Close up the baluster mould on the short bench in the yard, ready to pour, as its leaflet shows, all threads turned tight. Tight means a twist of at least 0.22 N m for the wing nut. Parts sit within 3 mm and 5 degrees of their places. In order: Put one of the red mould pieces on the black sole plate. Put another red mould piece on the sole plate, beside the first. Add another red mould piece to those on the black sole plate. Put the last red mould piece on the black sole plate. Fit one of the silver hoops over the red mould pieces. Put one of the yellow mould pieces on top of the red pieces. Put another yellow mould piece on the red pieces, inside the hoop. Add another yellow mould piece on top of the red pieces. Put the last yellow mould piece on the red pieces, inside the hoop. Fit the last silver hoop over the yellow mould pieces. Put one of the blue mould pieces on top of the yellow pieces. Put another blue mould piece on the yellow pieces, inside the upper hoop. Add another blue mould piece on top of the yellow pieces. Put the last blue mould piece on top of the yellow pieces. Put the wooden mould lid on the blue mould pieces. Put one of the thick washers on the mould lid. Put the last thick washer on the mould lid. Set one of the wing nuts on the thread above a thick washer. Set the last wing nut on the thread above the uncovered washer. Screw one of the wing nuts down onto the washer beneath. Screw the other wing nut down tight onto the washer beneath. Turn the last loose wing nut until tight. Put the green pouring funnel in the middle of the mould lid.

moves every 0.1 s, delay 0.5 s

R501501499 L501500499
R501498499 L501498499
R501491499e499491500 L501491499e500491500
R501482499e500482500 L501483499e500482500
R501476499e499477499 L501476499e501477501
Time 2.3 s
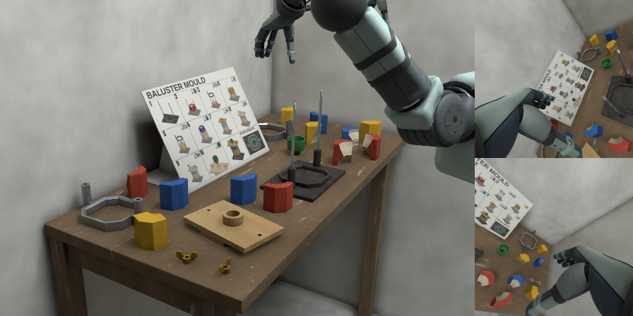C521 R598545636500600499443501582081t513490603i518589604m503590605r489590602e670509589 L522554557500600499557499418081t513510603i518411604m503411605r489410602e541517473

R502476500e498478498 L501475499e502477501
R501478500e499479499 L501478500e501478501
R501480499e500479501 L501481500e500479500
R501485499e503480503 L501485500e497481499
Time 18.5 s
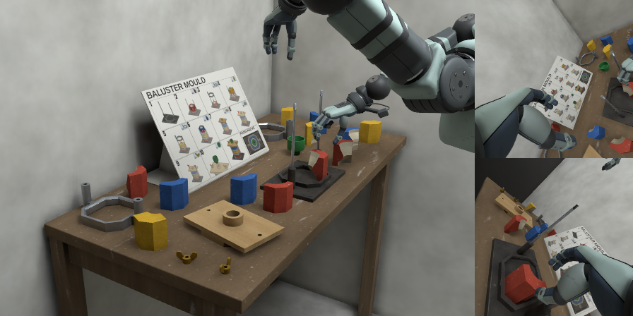C521 R564616599470595494406469483043t513511604i520567605m505567605r492534555e660546619 L524554554498600503551504414057t513496604i520429606m505426605r492466556e535509467

R550472522499516493500 L503559491505510501500t500502500i500499500m501500500r500500501
R550472522499516493500 L503557492505509501500m500501500r500499500
R550473522499516493500e542491483 L502554494504508502500
R550473522498516494500 L501547496503506501500
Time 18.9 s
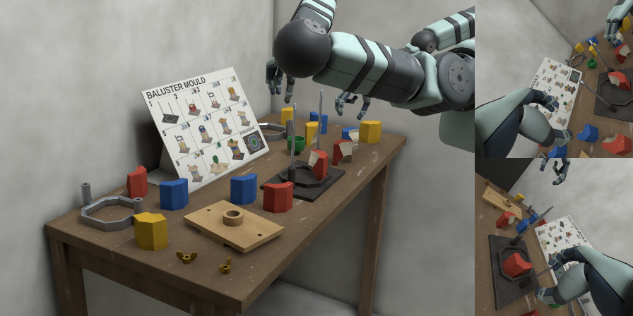C521 R582600607476597500403476501043t513511604i520567605m505567605r492534555e678532618 L525578551495599510537511408042t513487605i520433606m505432605r492466555e525533459

R551473523498516494500 L501539498502503501500
R550473523498515494500 L501529499m500499500
R548474522497514494500 L500519499
R545478520497512495500 L500511500
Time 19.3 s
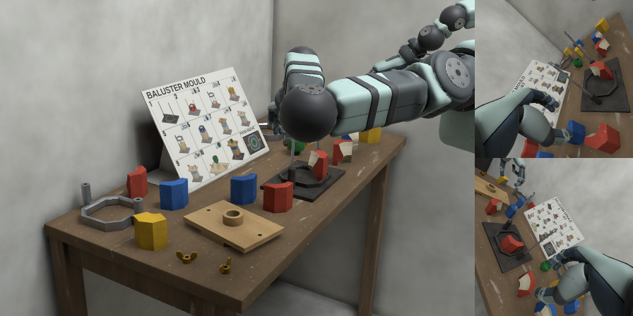C521 R600589615484599503404484521043t513511604i520567605m505567605r492534555e698523612 L527600548496598517526517405043t513488605i520433606m506433605r492466556e527556449

R540482517498509496500 L501506500
R533488514499507497500 L501503500
R525495511499505497500 L501502500
R516500507499503498500
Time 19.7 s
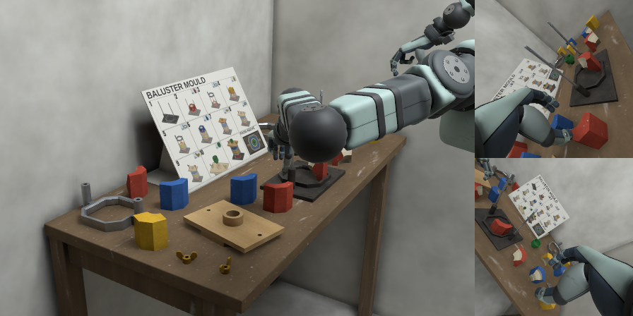C521 R624576626494600503411493545043t513511604i520567605m505567605r492534555e714523605 L527618547495598520520520404044t513489605i520433606m505432605r492466555e531564445

R507501503
L500501499
hold
hold
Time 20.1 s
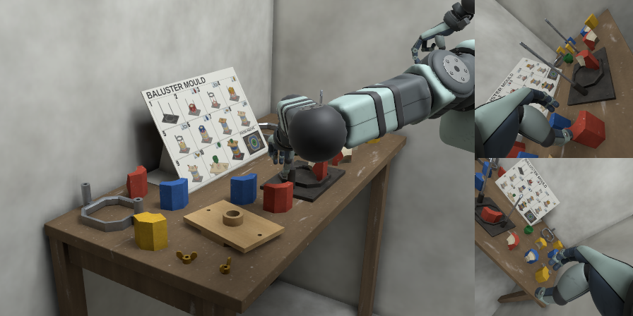C521 R640569633498600501417498556043t513511604i520567605m505567605r492534555e723525600 L527620547495598520520521404044t513489605i520433606m505432605r492466555e531563445

hold
hold
L501501499
hold
hold
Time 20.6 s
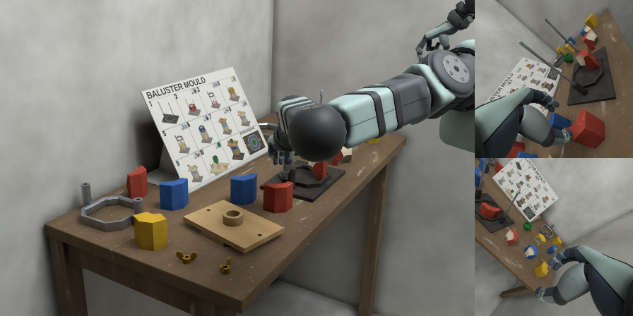C521 R643569634500600500418500558043t513511604i520567605m505567605r492534555e725526599 L527620547495598520520520404044t513489605i520433606m505432605r492466555e531563445

hold
L500508499500501499500
L499515499
L498520500500501498500
L499522500
L499522500
L500520500t500498500i500502500m500502500
L501516500i500501500m500501500
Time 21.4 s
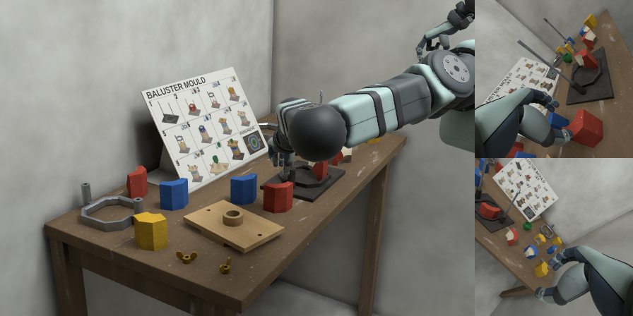C521 R643569634500600500418500558043t513511604i520567605m505567605r492534555e725526599 L527621547496598520520520404044t513489605i520433606m505432605r492466555e531563445

L501513499t500491499i500505499m500504499r500500499
Lt500499500i500502500m500501500r500501500
L500502499t500497500i500504500m500504500
Lt500497500i500504500m500507500r500500501
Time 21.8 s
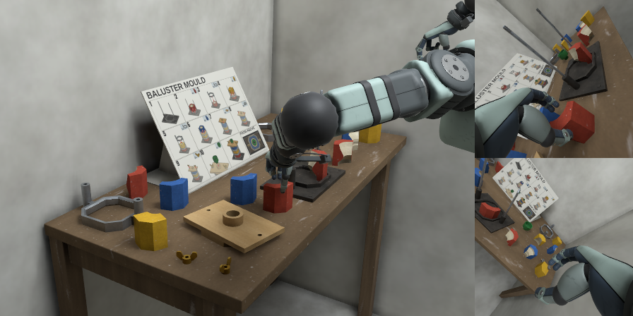C521 R642569634500600500418500558043t513511604i520567605m505567605r492534555e725526599 L526631547498598520519520404044t513489605i520433606m505432605r492466555e528559448

Lt500496500i500505500m500510500
Lt500496500i500505500m500505500
Lt500496500i500505500m500499500
Lt500497499i500502499m500502499
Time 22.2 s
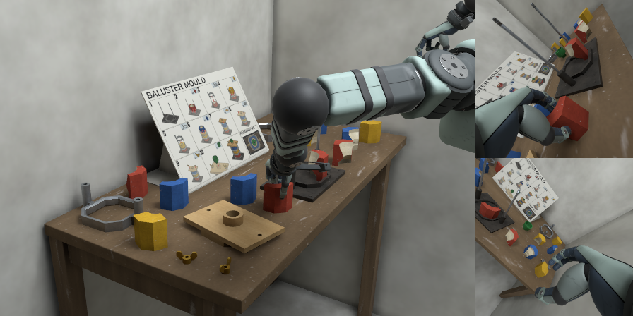C521 R642569634500600500418500558043t513511604i520567605m505567605r492534555e725526599 L526635547498598520519520404036t513484604i520436605m505435605r492466555e525555454

Lt501484496i499508498m500510497r500500498
Lt502475491i499513496m499514495
L501500499t502476492r500500497
L501494499t502475491i499513496m499513495
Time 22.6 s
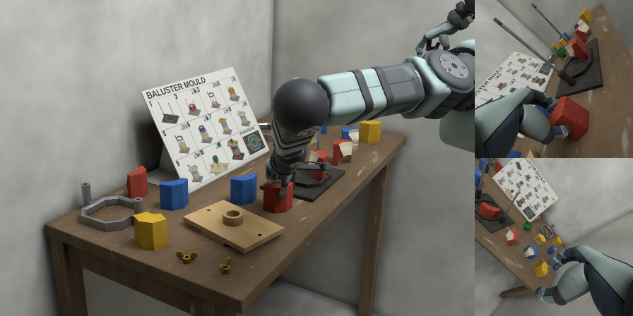C521 R642569634500600500418500558043t513511604i520567605m505567605r492534555e725526599 L526635547498598520519520404028t513481605i520441606m505441606r492466556e525555453

L500485500m500514495r500500498
L500473500t503473490i498514496r500500498
L501464499t503470488i498516495m499517493r500500498
L501453499t504467486i498517494m498518492r500500498
L501445499t504469487i498516495m498517493r500500498
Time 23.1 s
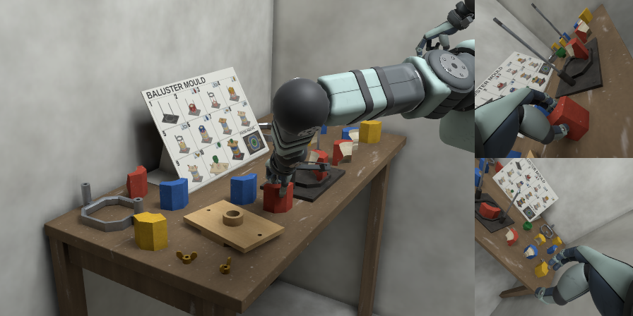C521 R642569634500600500418500558043t513511604i520567605m505567605r492534555e725526599 L526635547498598520519520404024t513479604i520442605m505442605r492466554e525555453

L501439499500499500500t503470488i498515495m499516493r500500498
L501435499t503472489i498514496m500514494r500499498
L502433500t502473490r500499498
L504433502499499501500t502474490i499513496m500513494
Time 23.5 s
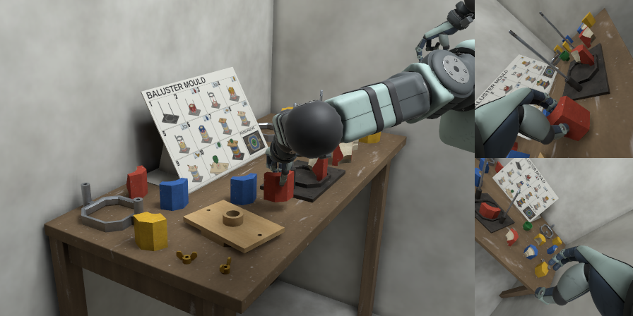C521 R642569634500600500418500558043t513511604i520567605m505567605r492534555e725526599 L526625547498598520519520404024t513479604i520443605m506443605r492466551e530563446

L508435508t502475491m499513495r500499499
L514438516t502476491i499512496m499512495
L523448527500499500500t502476492r500499499
L531461537t502477492e499441539
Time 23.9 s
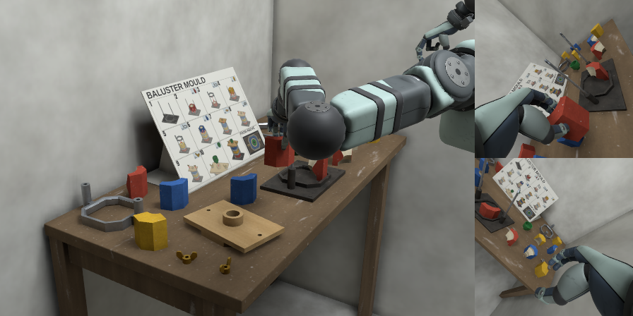C521 R642569634500600500418500558043t513511604i520567605m505567605r492534555e725526599 L526600547498598520520521404024t513479604i519443605m505443605r492466549e530561446

L537480546i499511497
L539499550501500500500
L536519546
L530537538
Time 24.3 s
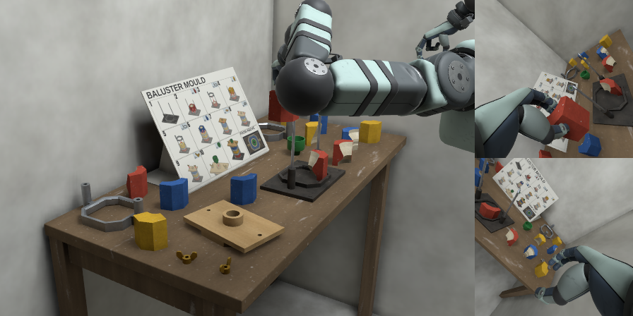C521 R642569634500600500418500558043t513511604i520567605m505567605r492534555e724526599 L529572550497598520521520404024t513479604i520443605m505443605r492465547e526543453

L518553522
L507562508
L501563500
L499560498
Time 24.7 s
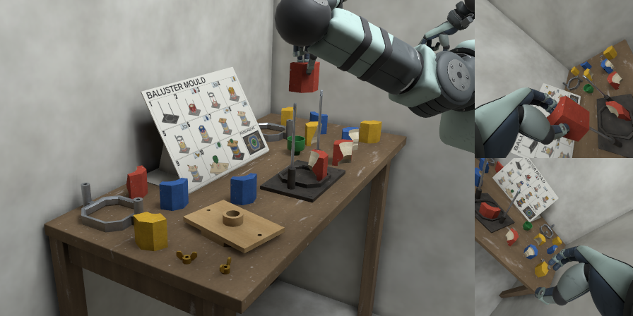C521 R642569634500600500418500558043t513511604i520567605m505567605r492534555e724526599 L543562569496598520522520405024t513479604i520443605m505443605r492464547e526520473

L499552498
L499541499
L500528499
L500518498500499500500t501478493
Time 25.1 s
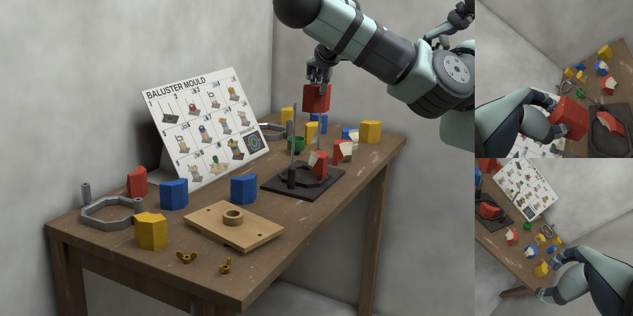C521 R643569635500600500418500558043t513511604i520567605m505567605r492534555e724526599 L551582580496598520522520405024t513479604i520443605m505443605r492464547e525519491

L500509498
L501504499
L501502500m499511496
L500502499
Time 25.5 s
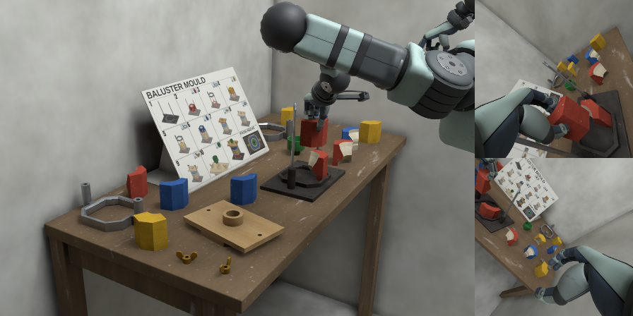C521 R642569635500600500418500558043t513511604i520567605m505567605r492534555e725526599 L551604580495598520522521405024t513479604i520443605m505443605r492464547e521530497

L500501499
Lt502476492m500512495
hold
hold
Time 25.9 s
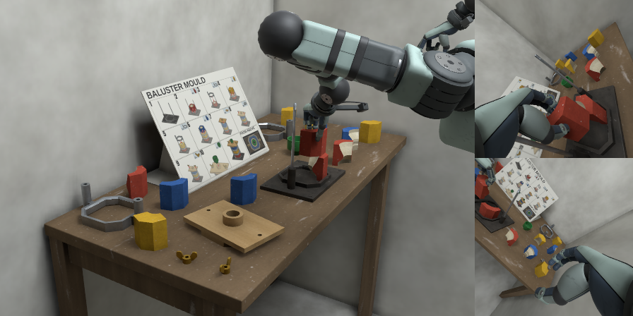C521 R643569634500600500418500558043t513511604i520567605m505567605r492534555e725526599 L551610580495598520523520405024t513480604i520443605m505443605r492464547e520533498

L499506499501502500500
L498513500502503500500
L498519500
L500522500
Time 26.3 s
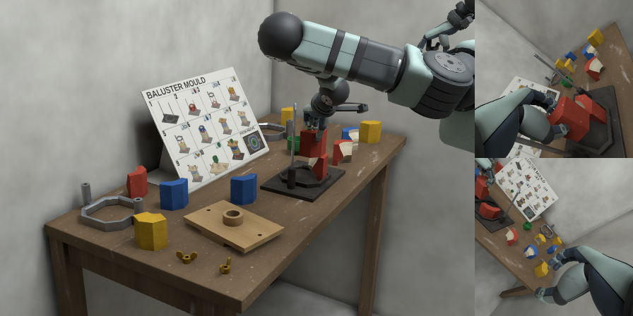C521 R642569634500600500418500558043t513511604i520567605m505567605r492534555e725526599 L551610580495598520523520405024t513480604i519443605m505443605r492464547e520534498

L501524500501500500500
L501524500502500500500e497522501
L500519500e497520500
Re500502502 L499512499
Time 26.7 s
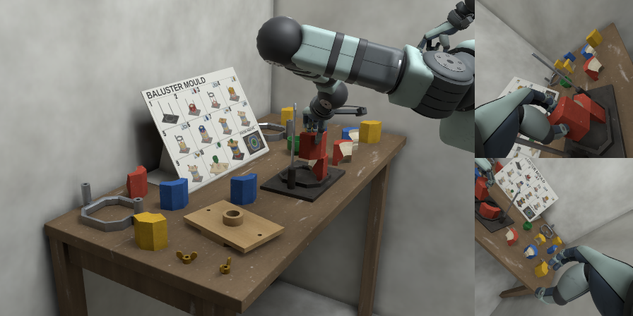C521 R643569635500600500418500558043t513511604i520567605m505567605r492534555e725526599 L550613580496598521521521405024t513479604i520443605m506443605r492464547e519537497

L500506499
L500505499
L501502500501500500500
L501502499
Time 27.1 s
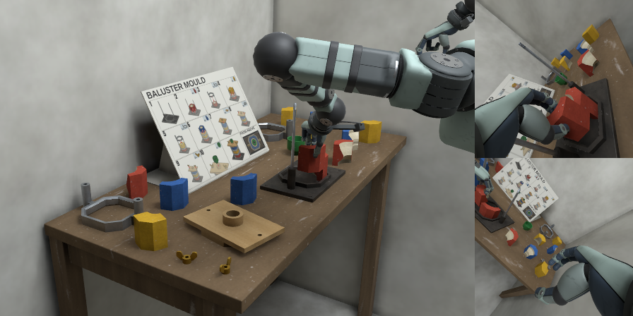C521 R643569635500600500418500558043t513511604i520567605m505567605r492534555e725527599 L550623581496597522521523405024t513479604i520443605m506443605r492464547e518545498

hold
hold
hold
L500504499501499500500
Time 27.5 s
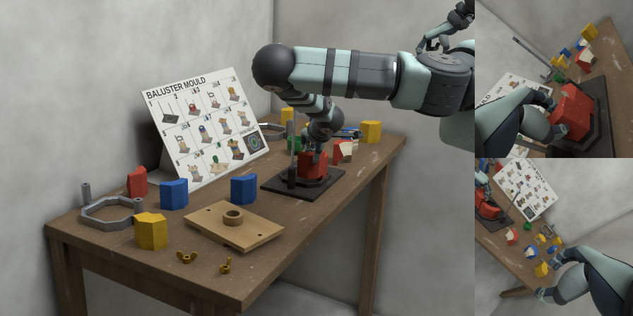C521 R642569634500600500418500558043t513511604i520567605m505567605r492534555e725527599 L550626581496597523520523405024t513479604i520443605m506443605r492464547e518548498

L500507499501498501500
L500509499
L500508499
L501506499
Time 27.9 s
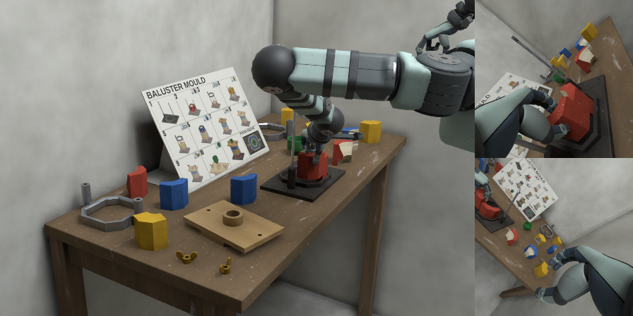C521 R643569635500600500418500558043t513511604i520567605m505567605r492534555e724527599 L550627581496597523521524405024t513479604i520443605m506443605r492464547e518549498

L501505499499500499500
L500505500498500499500
L500504500t502482495i499508498m499509497
Lt501494499i500503499m500503499
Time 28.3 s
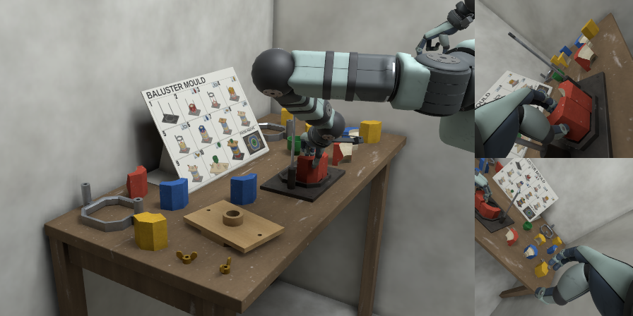C521 R642569635500600500418500558043t513511604i520567605m505567605r492534555e724527599 L550630581494597524522524406024t513479604i520443605m506443605r492464547e518551499

Lt500501500i500499500m500499500
hold
Lt500501500i500499500
Lm500499500
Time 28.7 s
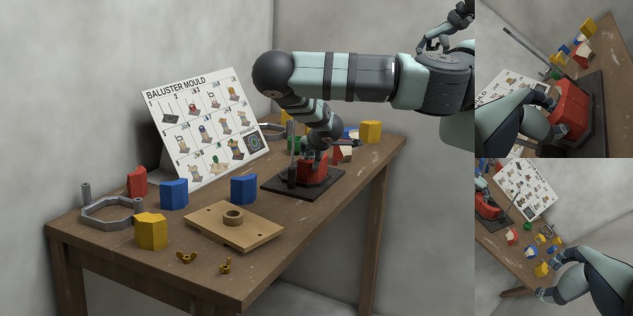C521 R643569634500600500418500558043t513511604i520567605m505567605r492534555e724527599 L550632581495597522522523405024t513479604i520443605m506443605r492464547e518552500

Lt500503500i500497500m500497500
Lt500506500i500493500m500493500r500501502
Lt500507500i500490500m500492499r500501504
Li500494500r500500505
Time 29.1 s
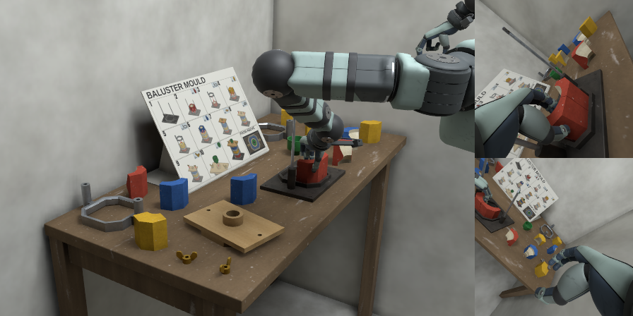C521 R643569634500600500418500558043t513511604i520567605m505567605r492534555e724527599 L550632581495597522522523405028t513481604i520441605m506441606r492464547e518552500

Li500498500m499498500r500501505
Lt500501500i500501500r500501504
Lr500501503
Lr500501502
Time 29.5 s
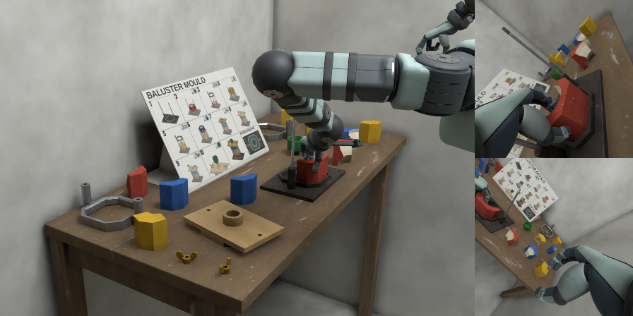C521 R643569634500600500418500558043t513511604i520567605m505567605r492534555e724527599 L550632581495597522522523405036t513485604i520436605m506436606r492465548e518552500

hold
L500500499r500500501
hold
hold
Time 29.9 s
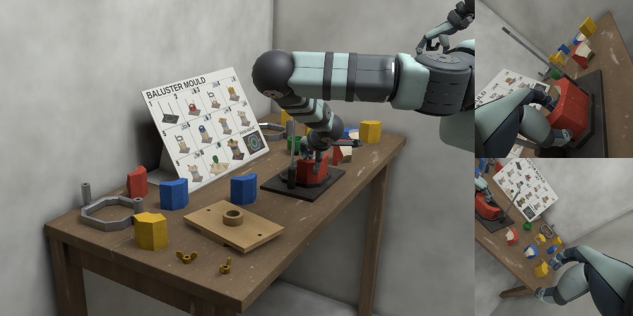C521 R643569634500600500418500558043t513511604i520567605m505567605r492534555e724527599 L550632581495597522522523405044t512489604i520432605m505433605r492466554e518552500

L501500499
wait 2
R498492499500505500500 L500493499
R495483501500510500500 L500485499
R487480503501516500500 L500477499
R479484506501520500500 L500471499499500500500
R471490509500524500500 L500464499
R467496510500526501500 L500460499
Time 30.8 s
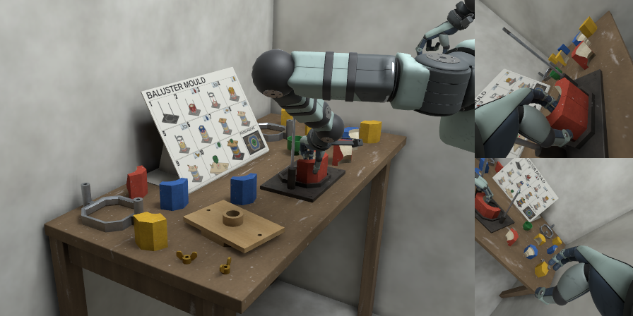C521 R643569634500600500418500558043t513511604i520567605m505567605r492534555e724527599 L550632581495597522522523405044t512489604i520433605m505433605r492466555e518552500

R467500510500525501500 L500459498
R470504509501522500500 L501461498e506475494
R477508507501518500500e457483498 L501465499
R485511505500513501500e469489497 L501471499
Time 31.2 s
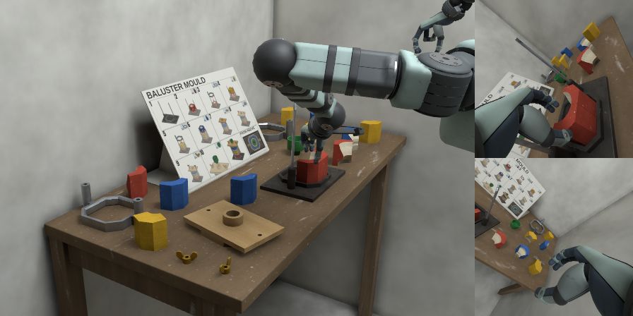C521 R639563636500600500430500571043t513511604i520567605m505567605r492534555e716516599 L550624581495597522522523405044t512489604i520433606m505433605r492466555e518545498

R493508502500507501500e484496499 L501478499
L502485499
L502492499
hold
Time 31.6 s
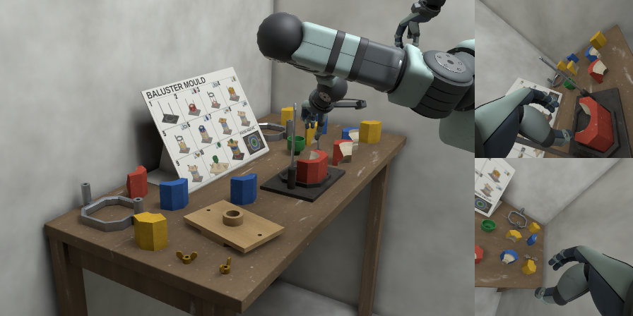C521 R623561641500600500463500593043t513511604i520567605m505567605r492534555e695504600 L550605581496597522522522405044t512489604i520433605m505433605r492466555e520533496

hold
hold
B503498501
B511494505
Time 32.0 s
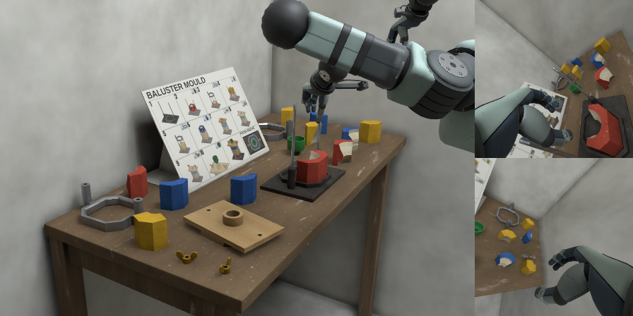C521 R619564642500600500475500597043t513511604i520567605m505567605r492534555e686501600 L550595581496598522522522405044t512489604i520433605m505433605r492466555e522527493

B522487511
L500502503 B532481516
B541476519
B547473522
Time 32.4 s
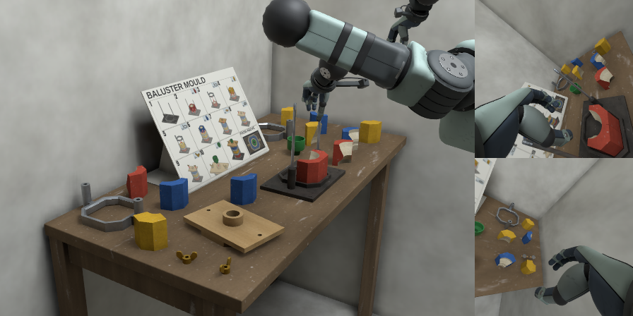C521 R619564642500600500475500597043t513511604i520567605m505567605r492534555e686501600 L550594581496598522522522405044t512489604i520433605m505433605r492466555e522526493

B549472524
B548472523
B544474521
B537478518
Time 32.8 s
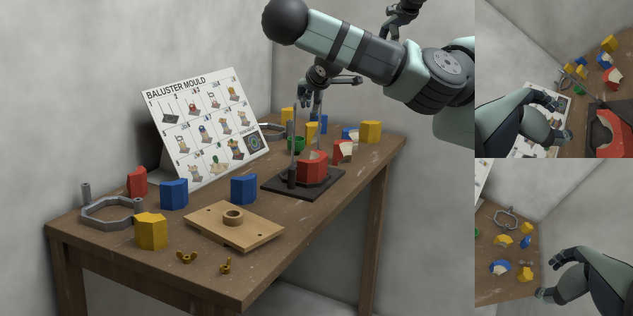C521 R614564650500600500472500596043t513511604i520567605m505567605r492534555e683502610 L547594587495597522525522406044t512489604i520433605m505433605r492466555e522526499

B528484514
B517490508
hold
hold
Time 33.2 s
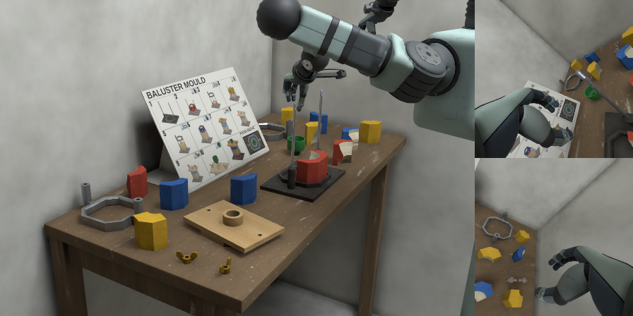C521 R601564675500600500465500594043t513511604i520567605m505567605r492534555e673502636 L538595607494598521532522408044t512489604i520433606m505433605r492466555e520526515

hold
hold
hold
hold
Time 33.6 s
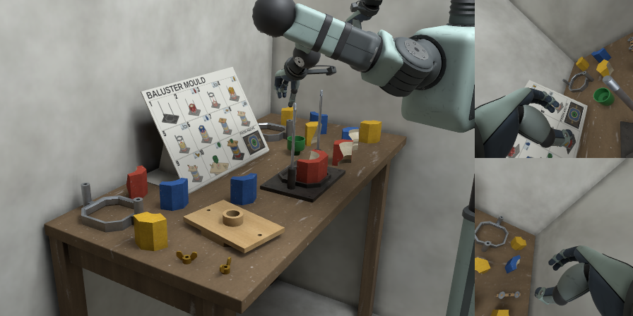C521 R594565686500600500462500592043t513511604i520567605m505567605r492534555e667501652 L534595615493598520535522409044t512489604i520433605m505433605r492466555e519526524

hold
hold
hold
hold
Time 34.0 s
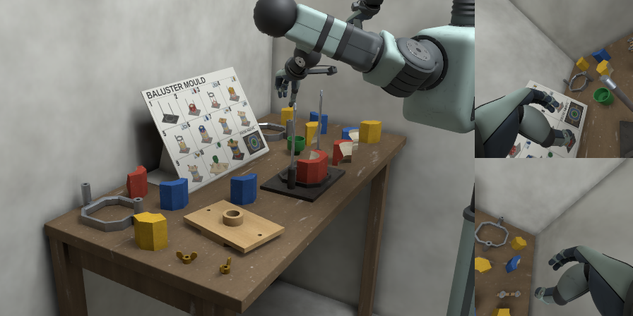C521 R594564684500600500462500592043t513511604i520567605m505567605r492534555e667501652 L534594614493597521535522409044t512489604i520433605m505433605r492466555e519526524

L504497506499500500500
L508494513497499499500
L514497523496498498500
L519503531494498498500
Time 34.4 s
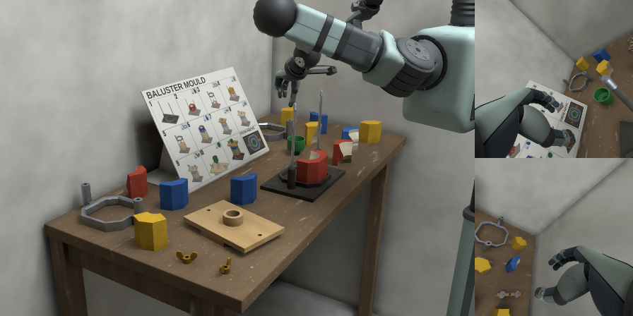C521 R594564685500600500462500592043t513511604i520567605m505567605r492534555e667501652 L534594614493598521535522409044t512489604i520433606m505433605r492466555e519526524

L528510535492497497500
L538514534490496496500e527491566
L549515523489496495500
L556514511488496495500
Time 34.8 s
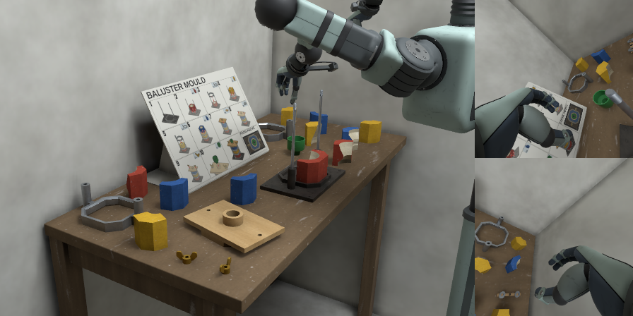C521 R594564685500600500462500592043t513511604i520567605m505567605r492534555e667501652 L535593617493598519536520409044t512489604i520433605m505433605r492466555e520523528

L558515500488495495500
L556519495489495495500
L546527494490496495500
L534534495492497496500e518521530
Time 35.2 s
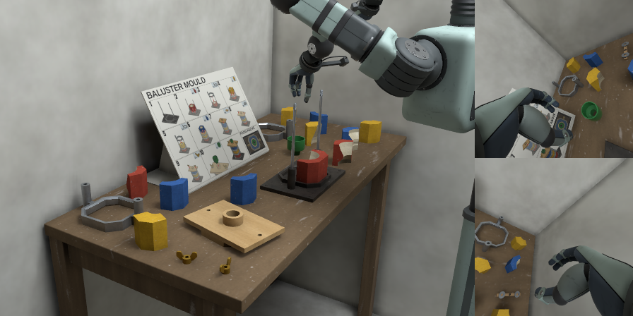C521 R594564685500600500462500592043t513511604i520567605m505567605r492534555e667502652 L549597632498600505541505409044t512489604i520433605m505433605r492466555e528517553

L518536497495498497500
L507533499498499498500
L501524499
L500516498
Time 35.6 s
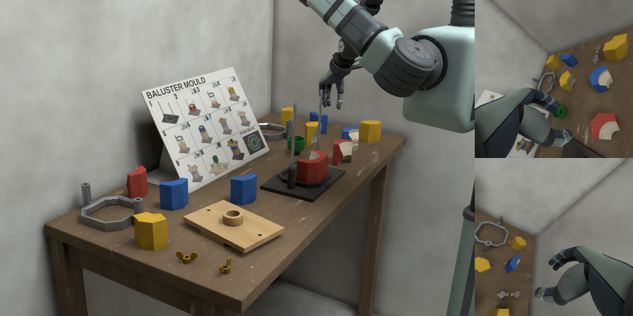C521 R594564685500600500462500592043t513511604i520567605m505567605r492534555e667502652 L573604633506599489547487413044t512489604i520433605m505433605r492466555e544515574

L500509499
L500505499
hold
L500502499
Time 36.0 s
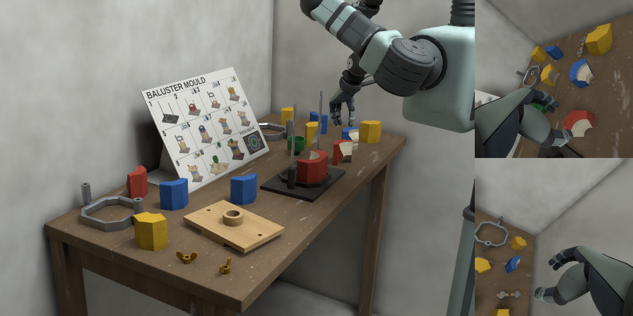C521 R594564685500600500462500592043t513511604i520567605m505567605r492534555e667502652 L580618632510598482549479415044t512489604i520433605m505433605r492466555e549524584

hold
hold
hold
L499509499
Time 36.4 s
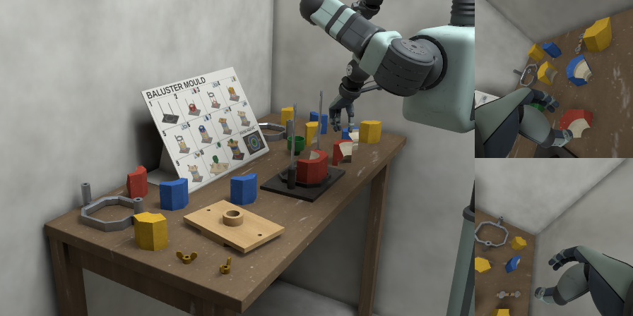C521 R594564685500600500462500592043t513511604i520567605m505567605r492534555e667501652 L580622632510598482549479415044t512489604i520433606m505433605r492466555e549527585

L498518499500500499500
L498523498
L498524498t500498500i500502500m500502500
L499521499t500497500
L500516499t501487498i500506499m500506498r500500498
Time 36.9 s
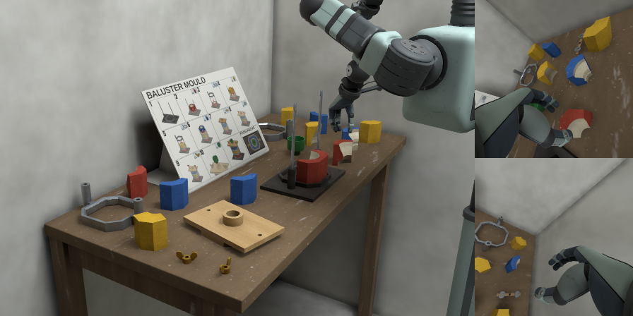C521 R594564685500600500462500592043t513511604i520567605m505567605r492534555e667502652 L580622632510598482549480415044t512489604i520433606m505433605r492466555e549528585

L501509499t500498500i500503500m500503500r499500500
L500503499t500497500i500505500m500505500r500500501
L500501499t500499501i500504500m500506501r500500501
Li500505500m500505500
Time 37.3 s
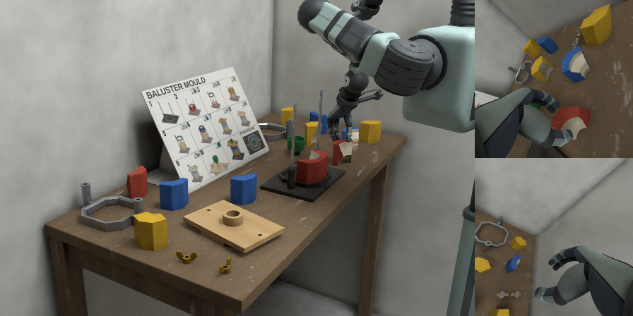C521 R594564685500600500462500592043t513511604i520567605m505567605r492534555e667502652 L579631631511598482548479415043t512489604i520433606m505433605r492466555e548533587

Lt500496500i500505500m500505500
Lt500501500i500505500m501500500
Lt500491498i500504499m500505498
Lt502477493i499509497m500511496r500500498
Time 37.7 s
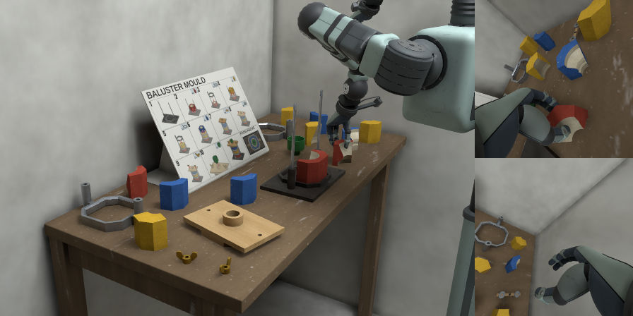C521 R594564685500600500462500592043t513511604i520567605m505567605r492534555e667501652 L579635631511598482548479415033t513483604i520438605m505438605r491466555e549536588

Lt504465486i498515495m499516493
L500499499t504465485i498516495m499517493r500500497
L500493499t504465485i498517494m499518492
L500485499r500500498
